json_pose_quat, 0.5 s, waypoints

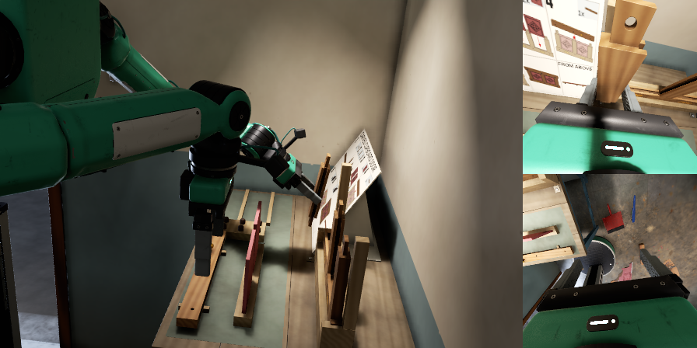R 480 -300 1138, 0 0 -100, 0 -100 0, 110. L 661 285 995, 79 -1 -62, 0 -100 2, 44. Base. Camera 585 -981 1519, -5 93 -35, 99 8 7
{"right": {"position": [0.480, -0.300, 1.138], "rotation": [0.000, -1.000, 0.000, 0.001], "gripper": 0.110}, "left": {"position": [0.661, 0.285, 0.995], "rotation": [0.008, 0.900, 0.002, 0.436], "gripper": 0.044}, "base": [0.000, 0.000, 0.000]}

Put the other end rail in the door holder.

{"left": {"position": [0.688, 0.262, 0.996], "rotation": [0.006, 0.866, 0.000, 0.500], "gripper": 0.034}}
